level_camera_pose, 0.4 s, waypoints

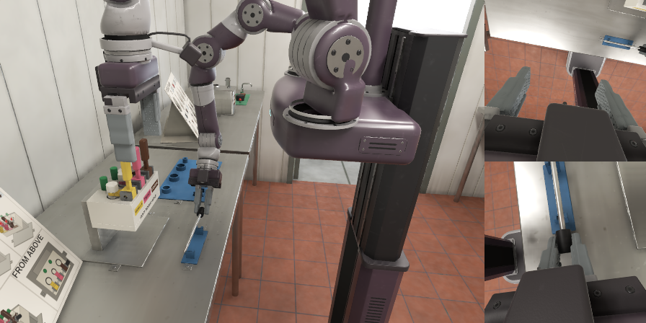R -114 569 830, -8 77 -63, -99 0 13, 19. L -158 197 479, 0 100 1, 12 -1 99, 94. Base. Camera 624, 1 44 90, 100 -2 0
R472642458492577437401500513019 L461549370500600501512499599094 B500500500

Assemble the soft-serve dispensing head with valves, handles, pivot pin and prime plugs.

R461620490492577436401500513000
